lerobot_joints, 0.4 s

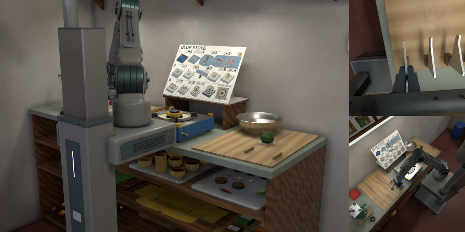R joints -46 42 14 106 -18 37 -19, 334 411 75, 0 -4 -100, 100 0 0, 4. Torso joints 516. Base. Camera -896 -1044 508, 73 64 -23, 66 -75 0
{"j1.pos": -46.0, "j2.pos": 41.6, "j3.pos": 14.1, "j4.pos": 105.8, "j5.pos": -17.6, "j6.pos": 37.1, "j7.pos": -19.0, "grip.pos": 3, "t1.pos": 516.3, "forward.pos": 0.0, "left.pos": 0.0, "turn_left.pos": 0.0}

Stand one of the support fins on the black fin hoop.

{"j1.pos": -39.7, "j2.pos": 28.3, "j3.pos": 14.0, "j4.pos": 114.7, "j5.pos": -11.7, "j6.pos": 40.0, "j7.pos": -20.7, "grip.pos": 0, "t1.pos": 515.9, "forward.pos": 0.0, "left.pos": 0.0, "turn_left.pos": 0.0}
